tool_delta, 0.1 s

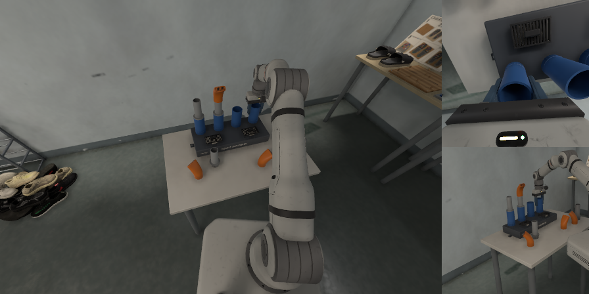R 189 625 747, 0 100 0, -98 0 -19, 55. Base. Camera 753, 0 79 62, 100 0 0

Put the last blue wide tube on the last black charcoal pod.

R500500500500500500510 B500500500
